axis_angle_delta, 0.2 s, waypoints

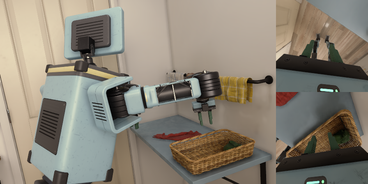R 564 -291 945, 8 -4 -100, 69 -72 8, 38. L 346 49 942, 1 0 -100, -12 -99 0, 49. Base. Camera -435 -911 1352, 65 74 -17, 73 -67 -13

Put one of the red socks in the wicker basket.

right position: 0.0 2.8 0.0; rotation: 0.27 0.49 -0.83 3.2
left position: 0.0 0.0 0.0
base: 0.0 0.0 0.0
